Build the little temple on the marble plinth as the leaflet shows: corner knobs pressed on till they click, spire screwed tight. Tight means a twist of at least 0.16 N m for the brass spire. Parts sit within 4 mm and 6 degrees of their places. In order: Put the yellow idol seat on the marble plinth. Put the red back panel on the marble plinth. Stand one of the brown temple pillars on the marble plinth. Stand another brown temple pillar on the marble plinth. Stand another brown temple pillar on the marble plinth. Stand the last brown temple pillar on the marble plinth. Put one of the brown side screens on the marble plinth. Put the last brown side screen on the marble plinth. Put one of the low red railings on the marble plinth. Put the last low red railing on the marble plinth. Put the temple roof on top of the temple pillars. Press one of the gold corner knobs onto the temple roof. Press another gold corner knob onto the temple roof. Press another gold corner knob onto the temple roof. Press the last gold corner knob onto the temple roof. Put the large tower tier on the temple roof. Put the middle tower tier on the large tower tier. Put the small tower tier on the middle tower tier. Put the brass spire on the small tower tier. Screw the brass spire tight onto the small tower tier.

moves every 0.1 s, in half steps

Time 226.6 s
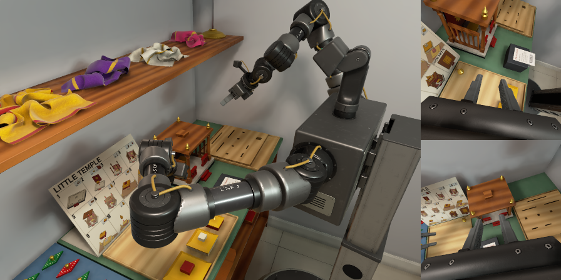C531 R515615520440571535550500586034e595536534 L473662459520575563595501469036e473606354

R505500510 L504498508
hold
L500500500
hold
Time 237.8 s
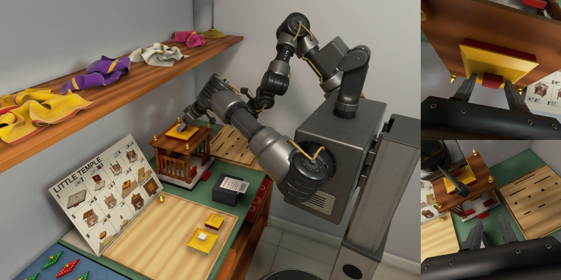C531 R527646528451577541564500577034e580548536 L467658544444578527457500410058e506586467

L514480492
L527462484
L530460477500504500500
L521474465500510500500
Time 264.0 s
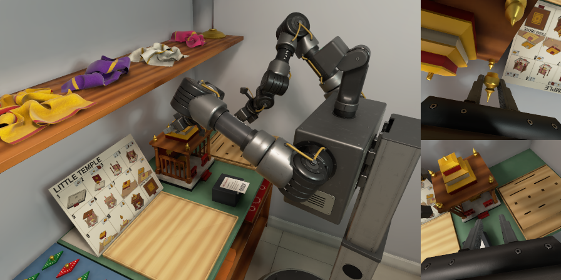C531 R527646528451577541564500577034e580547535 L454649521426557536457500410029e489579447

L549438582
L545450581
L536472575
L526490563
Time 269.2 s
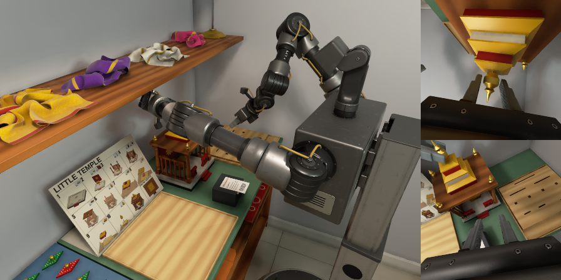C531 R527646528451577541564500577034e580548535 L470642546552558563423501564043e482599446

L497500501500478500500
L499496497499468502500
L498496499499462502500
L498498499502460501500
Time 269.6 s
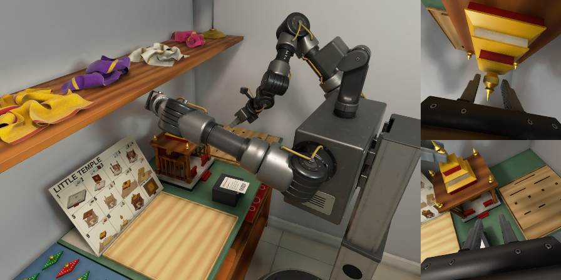C531 R527646528451577541564500577034e580548536 L469642546536558573410500544043e477592437

L497500501500458500500
L496500500500458500500
L496498500500460500500
L497500501500460500500e503474486
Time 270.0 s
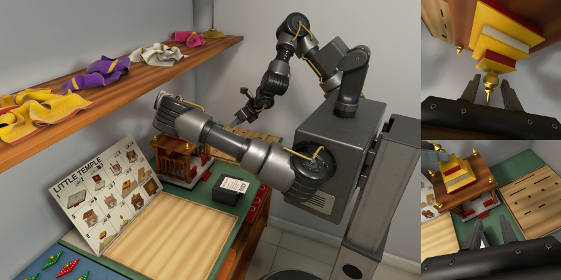C531 R527646528451577541564500577034e580548536 L468642546514558581401500516043e475587429

L497500501500458500500
L497498501499458502500
L496500499499460502500
L496500499500460500500
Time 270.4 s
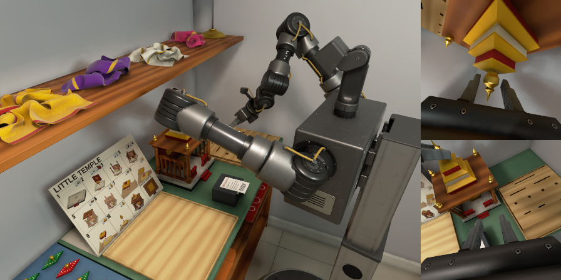C531 R527646528451577541564500577034e580548536 L468642546489558581401500487043e477583429

R500500500 L498500499500460500500
L497498501500458500500
L497498501500458500500
L498500499500458500500
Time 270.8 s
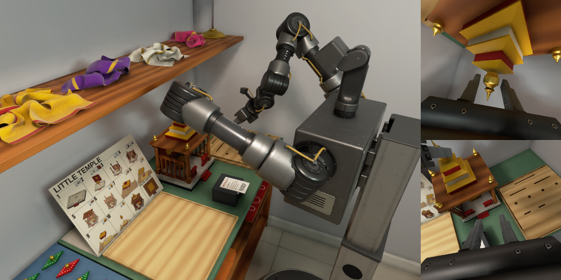C531 R527646528451577541564500577034e580548536 L467642546466558575409501458043e481579435

L498500499499460502500e539480551
L499500497499460502500
L497500497498458499500
L498500499498458499500
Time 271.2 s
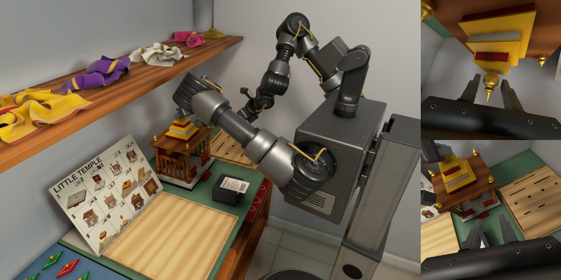C531 R527646528451577541564500577034e580548536 L466642545446558562425501434043e489577445

L498500499500458500500
L499502497500458500500
L499500497500458500500
L499500497498462499500
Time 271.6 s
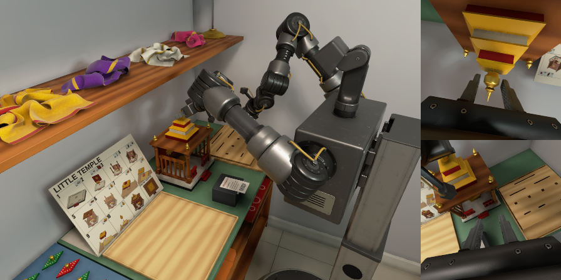C531 R527646528451577541564500577034e580547536 L466642545431557544447501415043e499578458

L499502497498468499500
hold
L501502498499492502500
hold
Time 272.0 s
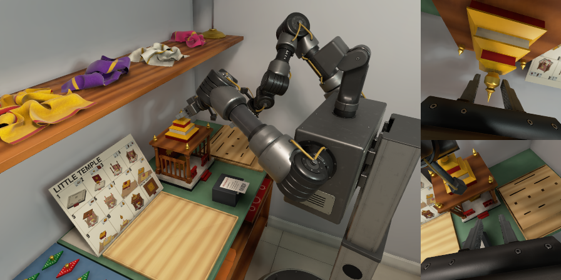C531 R527646528451577541564500577034e580547536 L466642545426558535457500410043e505581464

L501500498500500500482
hold
hold
hold
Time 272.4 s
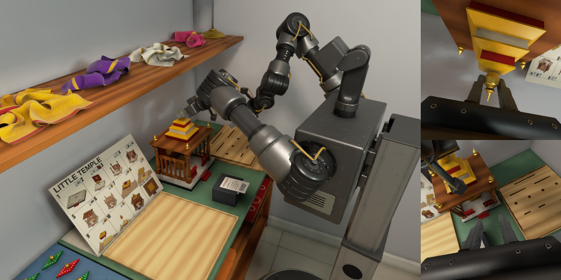C531 R527646528451577541564500577034e580547536 L466642544426558536457500410029e505581464

L500500500500502500500
L500502500500512500500
L499502502500522500495
L500502500500532500500
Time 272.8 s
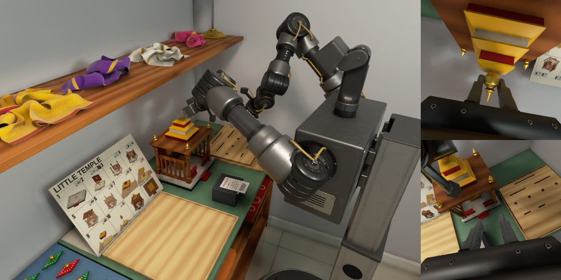C531 R527646528451577541564500577034e580547536 L466642545429557541450500414029e502579461

L502502501500538500500e449484443
L501502503498542499500
L501502503498542499500
L502502501500542500500
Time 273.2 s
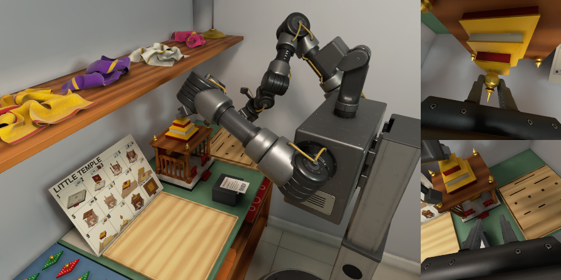C531 R527646528451577541564500577034e580548536 L466642545446558561425500433029e491577449

L502502501500542500500
L502502501500542500500e461504445
L504502501500542500500
L504502501500542500500
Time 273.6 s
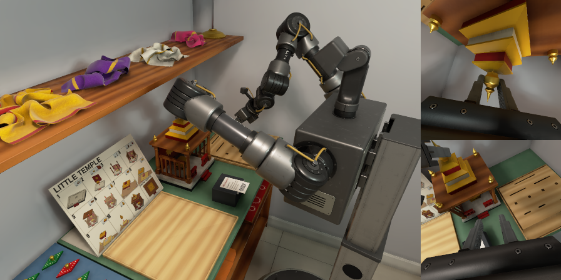C531 R527646528451577541564500577034e580548536 L467642546466557574409500458029e483578438

L504502501500542500500
L503502499500542500500
L503502499500542500500
L504502500499542502500
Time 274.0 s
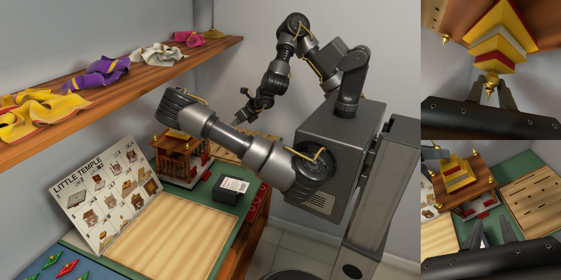C531 R527646528451577541564500577034e580548536 L468642546489557581401500486029e478582430

L502502501499542502500
L503502499500542500500
L503502499500542500500
L503502499499540502500
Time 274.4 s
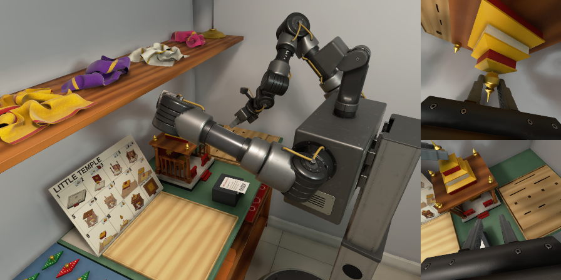C531 R527646528451577541564500577034e580548536 L468642546514557581401500517029e475586429

L503502499499540502500
L503502499500540500500
L503502499500540500500
L503502499499540502500
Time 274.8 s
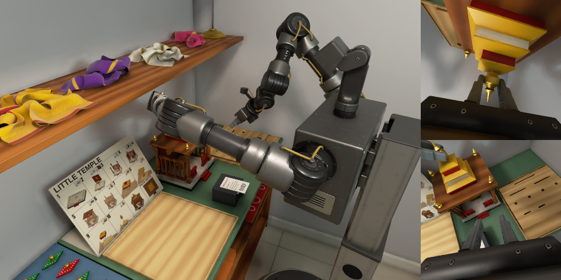C531 R527646528451577541564500577034e580548536 L469642545534557575409500541029e476591434

L503502499499540502500
L502502501500536500500
L502502501500530500500
L502502501499518502500
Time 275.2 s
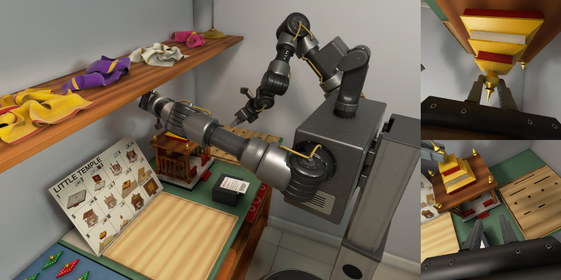C531 R527646528451577541564500577034e580548536 L469642545552558563423500563029e481598444

hold
L500502500500500500500
L500502500
hold
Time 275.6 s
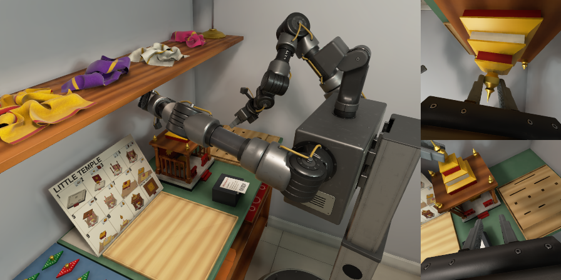C531 R527646528451577541564500577034e580548536 L470642545553558562424500565029e482599446

L499502502500500500514
L500500500
L500500500500496500500
L499498502500486500500
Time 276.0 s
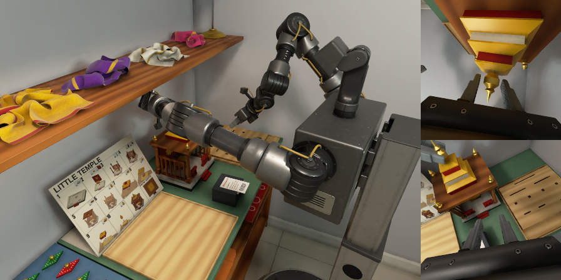C531 R527646528451577541564500577034e580548536 L469643545552558563423500564043e481599446

L497498501500476500500
L500498500500468500500
L498498499500462500500
L497498501500460500500
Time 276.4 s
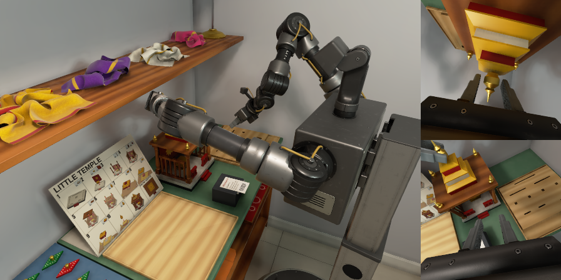C531 R527646528451577541564500577034e580548536 L469642545536558573410500544043e477593436

L496498500500460500500
L496498500500458500500e495468468
L497500501499458502500
L497500501499458502500
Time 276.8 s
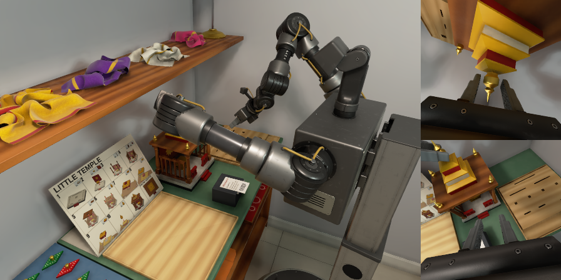C531 R527646528451577541564500577034e580548536 L468642546513558580401500516043e476587429

L497500501500460500500
L496500499500460500500
L496500499500458500500
L496498499500458500500
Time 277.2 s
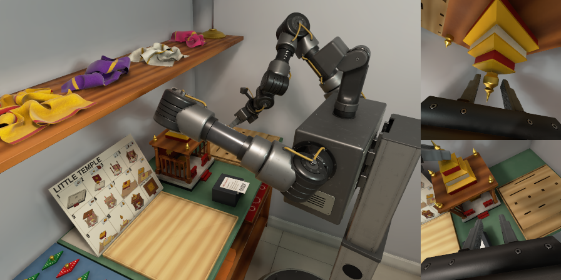C531 R527646528451577541564500577034e580548536 L468642546492558581400500490043e477583429

L497498501500460500500
L499500502500460500500
L498500499499458502500
L498500499499458502500
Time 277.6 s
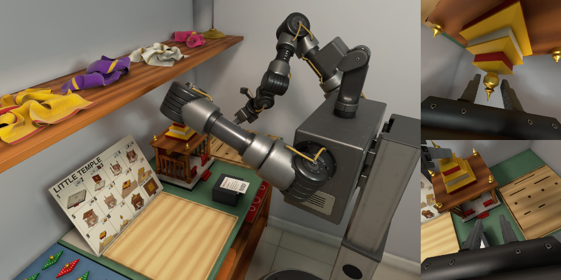C531 R527646528451577541564500577034e580548536 L467642545466557575409500459043e481580434

L498498499500458500500e538482552
L498500499500458500500
L497500497498458499500
L497500497498458499500
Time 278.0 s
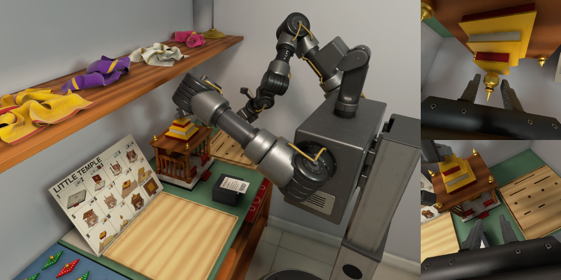C531 R527646528451577541564500577034e580548536 L466642545446558562425501434043e488577445

L499500497500458500500
L499500497500458500500
L499502497497458501500
L499502497497462501500
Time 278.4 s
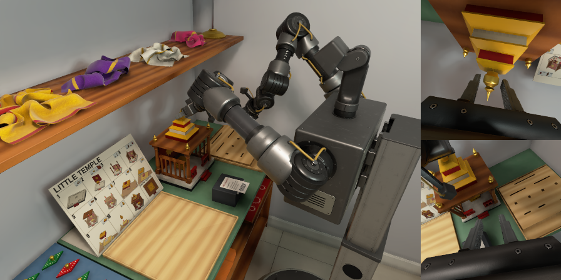C531 R527646528451577541564500577034e580548536 L466642545431558544447500415043e499578458

L501502498500470500500
L499502497500482500500
hold
L499500497
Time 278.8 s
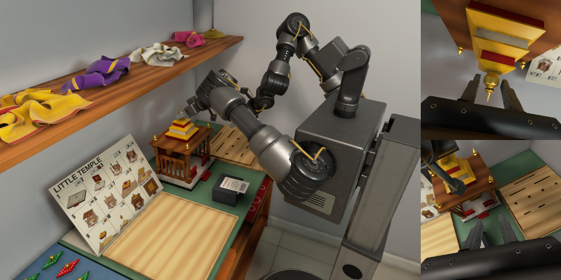C531 R527646528451577541564500577034e580548536 L466642544426558536457500410043e505581464

L500500500500500500482
hold
hold
hold
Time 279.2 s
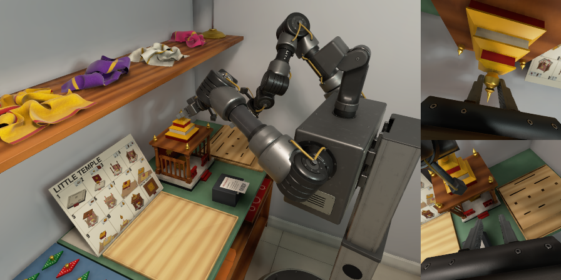C531 R527646528451577541564500577034e580548536 L466642544426557536457500410029e505581464

L500500500500502500500
L500502500500512500495
L502502501500522500500e470482465
L502502501500532500500
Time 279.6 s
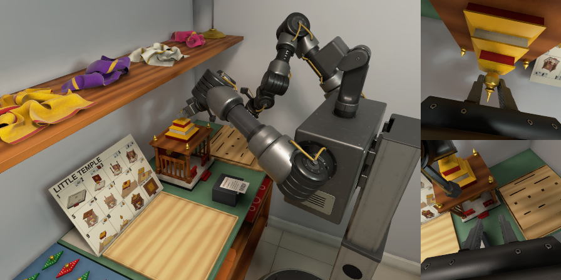C531 R527646528451577541564500577034e580548536 L466642545429557541450500414029e502579461

L502502501498538499500
L502502501498542499500
L502502501498542499500
L504502501498542499500
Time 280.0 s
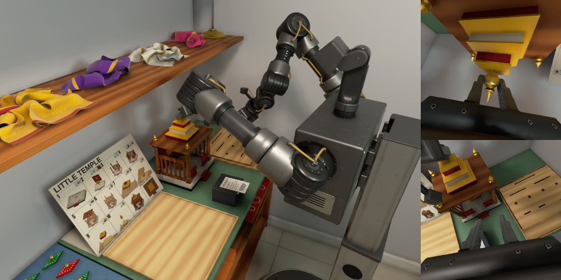C531 R527646528451577541564500577034e580548536 L466642545446557561425500434029e491577449

L504502501500542500500
L504502501500542500500
L502502501498542499500
L502502501498542499500e470510455
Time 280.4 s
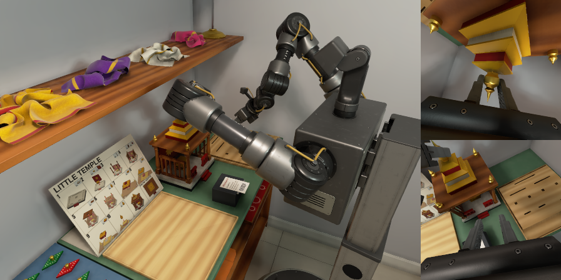C531 R527646528451577541564500577034e580548536 L467642546463558573411500455029e483579437

L504502500500542500500
L504502500500542500500
L503502499500542500500
L502502501500542500500
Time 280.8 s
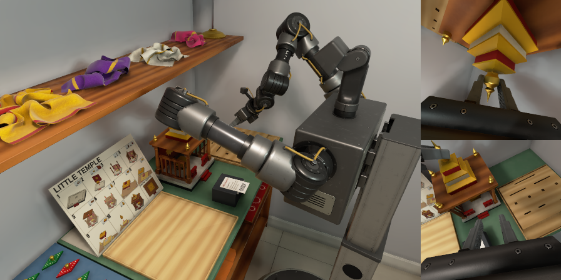C531 R527646528451577541564500577034e580548536 L468642546489558581401500487029e478582430

L503502499500542500500
L504502500500540500500
L503502499500540500500
L503502499500540500500
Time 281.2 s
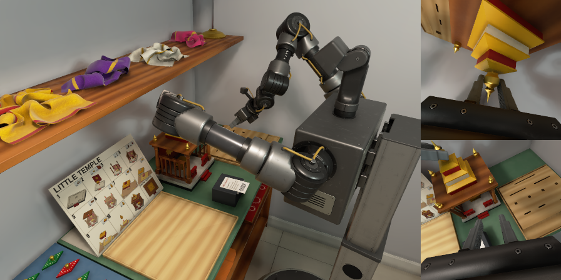C531 R527646528451577541564500577034e580548536 L468642546510558581401500512029e475586429

L503502499500542500500
L503502499499542502500
L503502499499540502500
L503502499500540500500
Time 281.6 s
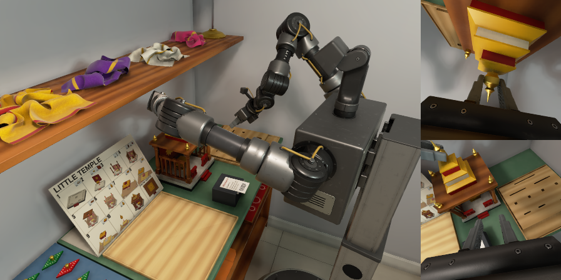C531 R527646528451577541564500577034e580548536 L469642545536558573410500544029e476591434

L503502499500540500500
L502502501500536500500
L502502501499528502500
L502502501499516502500
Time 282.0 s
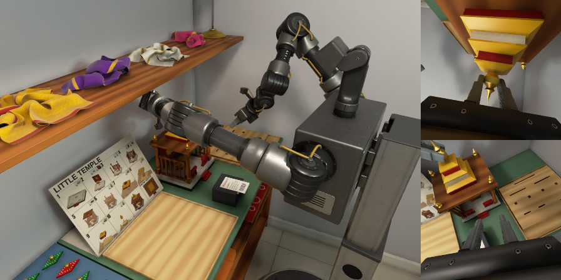C531 R527646528451577541564500577034e580548536 L470642545552558563423500564029e481598444

hold
hold
L500502500500500500500
L500502500
hold
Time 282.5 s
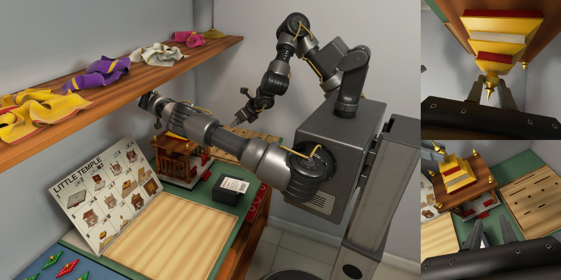C531 R527646528451577541564500577034e580548536 L470642545553558562424500565029e481599446

L500502500500500500514
L500500500
L498500499500494500500
L497498501500482500500
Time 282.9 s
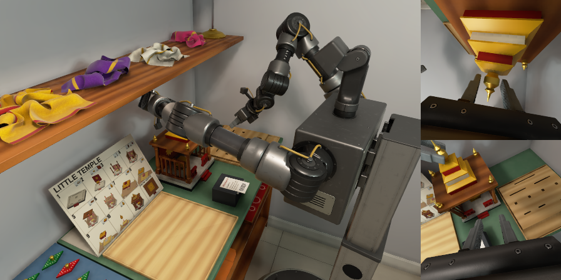C531 R527646528451577541564500577034e580548536 L470643545552558563423500564043e481599445

L497498501500472500500
L498496499500464500500
L498498499500460500500
L497498501500458500500
